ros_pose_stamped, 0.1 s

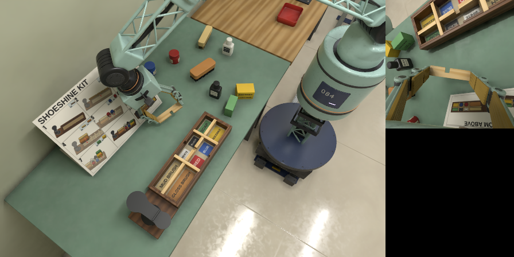R 630 -531 902, -34 23 -91, 81 -42 -41, 113. Camera 1062 -119 1814, -40 -27 -88, -55 83 0
pose: {position: {x: 0.6303, y: -0.5310, z: 0.9018}, orientation: {x: -0.839, y: -0.501, z: 0.089, w: 0.191}}
gripper: {position: 0.1129}

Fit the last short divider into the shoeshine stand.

pose: {position: {x: 0.6155, y: -0.5288, z: 0.9018}, orientation: {x: -0.857, y: -0.452, z: 0.150, w: 0.199}}
gripper: {position: 0.1024}
